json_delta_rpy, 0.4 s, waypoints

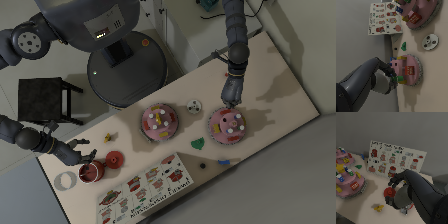R 420 -300 202, 3 52 -85, 100 0 4, 30, tips 15 24 124, 24 69 125, 7 69 125, -10 40 66, -21 39 59. L 562 286 159, 49 22 -84, -43 90 -1, 11, tips 15 -33 124, 24 -59 125, 6 -59 125, -10 -42 56, -22 -42 51. Camera 571 -39 1201, -11 7 -99, 53 85 0

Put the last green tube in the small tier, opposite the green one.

{"right": {"position": {"x": 0.2, "y": 0.1, "z": 0.1}, "thumb": {"thumb_x": 0.1, "thumb_y": 0.0, "thumb_z": 0.0}, "index": {"index_x": 0.0, "index_y": 0.1, "index_z": 0.0}, "middle": {"middle_x": 0.0, "middle_y": 0.1, "middle_z": 0.0}, "ring": {"ring_x": -0.1, "ring_y": 0.9, "ring_z": -1.0}, "little": {"little_x": 0.5, "little_y": 0.0, "little_z": -0.3}}, "left": {"position": {"x": 40.8, "y": -57.2, "z": 8.7}, "rotation": {"roll": -0.2, "pitch": 0.4, "yaw": 4.7}, "grip": 0.00, "thumb": {"thumb_x": 0.2, "thumb_y": -8.0, "thumb_z": -2.1}, "index": {"index_x": -0.6, "index_y": 3.5, "index_z": -1.0}, "middle": {"middle_x": -0.1, "middle_y": 4.4, "middle_z": -1.7}, "ring": {"ring_x": -0.2, "ring_y": -0.3, "ring_z": 0.0}, "little": {"little_x": 0.7, "little_y": 0.8, "little_z": 0.5}}}
